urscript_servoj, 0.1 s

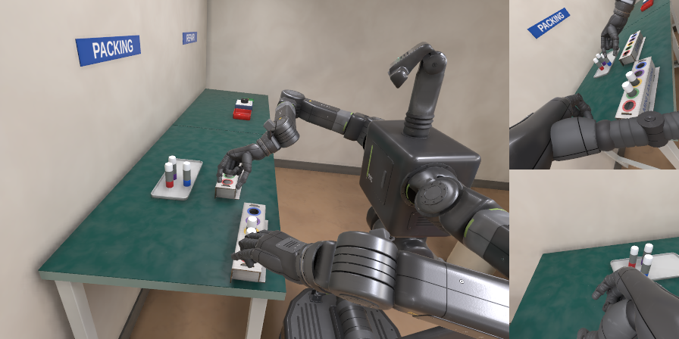R joints 106 29 -94 116 45 -71 134, 535 21 955, 25 59 -77, 92 -40 0, 30, tips 15 16 124, 15 78 125, 6 43 74, -10 40 66, -21 39 60. L joints 39 100 -28 111 133 -50 -45, 421 360 967, 16 -19 -97, -63 74 -24, 76, tips 116 9 52, 23 -81 105, 4 -84 112, -13 -79 106, -32 -103 103. Torso joints 200. Base. Camera 479 712 1366, -2 -89 -46, -99 -3 10
servoj([1.8434, 0.5080, -1.6438, 2.0159, 0.7828, -1.2424, 2.3355]) # right
rq_move(176) # right
set_thumb([0.015, 0.016, 0.124]) # right
set_index([0.015, 0.078, 0.125]) # right
set_middle([0.006, 0.043, 0.074]) # right
set_ring([-0.010, 0.040, 0.066]) # right
set_little([-0.021, 0.039, 0.060]) # right
servoj([0.6868, 1.7500, -0.4805, 1.9433, 2.3281, -0.8726, -0.7907]) # left
rq_move(52) # left
set_thumb([0.116, 0.009, 0.052]) # left
set_index([0.023, -0.081, 0.105]) # left
set_middle([0.004, -0.084, 0.112]) # left
set_ring([-0.013, -0.079, 0.106]) # left
set_little([-0.032, -0.103, 0.103]) # left
set_torso([0.200])
set_base([0.000, 0.000, 0.0000])

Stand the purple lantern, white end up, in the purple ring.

servoj([1.8440, 0.5781, -1.6497, 1.9411, 0.7974, -1.2061, 2.2867]) # right
servoj([0.6883, 1.7513, -0.4798, 1.9430, 2.3295, -0.8740, -0.7905]) # left
rq_move(51) # left
set_middle([0.004, -0.083, 0.112]) # left
set_ring([-0.013, -0.079, 0.105]) # left
set_little([-0.033, -0.104, 0.103]) # left
set_base([0.000, 0.000, -0.0002])
